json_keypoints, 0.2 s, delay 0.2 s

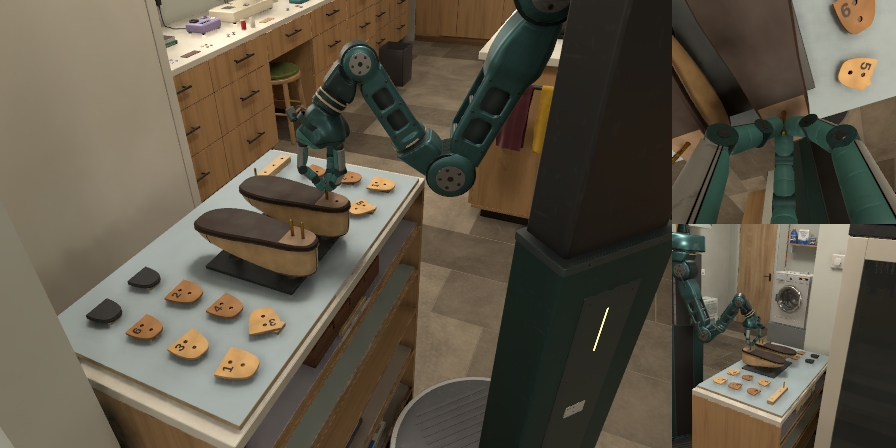R 250 315 150, 0 0 -100, -16 -99 0, 1, tips 0 -10 152, 8 5 152, -6 4 152. Base. Camera -594 615 664, 77 -29 -57, -38 -92 -5
{"arm": {"points": [250.7, 315.1, 270.2, 251.8, 325.8, 150.2, 248.5, 304.9, 150.2], "thumb": [0.0, -10.0, 151.5], "index": [8.2, 4.7, 151.7], "middle": [-6.2, 3.6, 152.0]}, "base": [0.0, 0.0, 0.000]}

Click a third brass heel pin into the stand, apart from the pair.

{"arm": {"points": [250.7, 315.3, 269.9, 252.3, 329.0, 149.9, 247.9, 301.7, 149.9], "thumb": [0.0, -13.1, 151.6], "index": [10.8, 6.1, 152.0], "middle": [-8.8, 4.9, 152.3]}}
